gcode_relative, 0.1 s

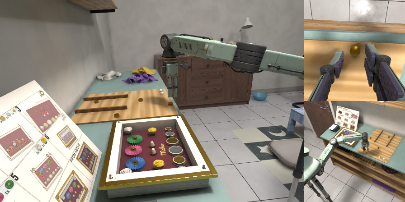R 786 -271 77, 0 1 -100, -3 100 1, 35. Base. Camera 956 656 383, -7 -93 -35, -99 9 -5

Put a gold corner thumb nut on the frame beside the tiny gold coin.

G91 G1 X-0.1 Y-0.1 Z-0.4
